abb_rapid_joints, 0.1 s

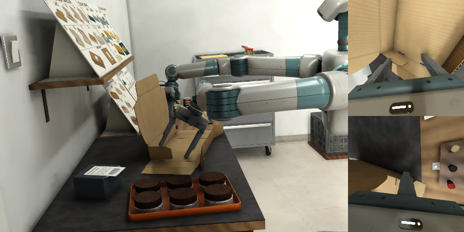R joints 93 27 -98 43 124 -79 15, 805 -222 56, 2 47 -88, -3 -88 -47, 0. L joints 91 28 -94 106 57 -92 10, 698 140 46, 51 20 -84, -78 -31 -54, 103. Torso joints 527. Base. Camera 332 1547 519, 24 -94 -23, -97 -23 -8
T_ROB_R: MoveAbsJ [93.0,26.9,-98.2,43.4,123.7,-79.1,14.8], vmax, fine, tool0;
T_ROB_R: g_MoveTo 0.0;
T_ROB_L: MoveAbsJ [90.6,28.0,-93.8,106.0,57.1,-92.1,10.2], vmax, fine, tool0;
T_ROB_L: g_MoveTo 102.6;
Set_torso [527.2];
Set_base [0.0,0.0,0.0];

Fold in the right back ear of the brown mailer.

T_ROB_R: MoveAbsJ [95.4,36.1,-102.3,62.5,122.0,-67.9,23.0], vmax, fine, tool0;
T_ROB_L: MoveAbsJ [90.0,28.0,-93.7,104.1,59.0,-90.7,8.0], vmax, fine, tool0;
T_ROB_L: g_MoveTo 103.7;
Set_torso [520.3];
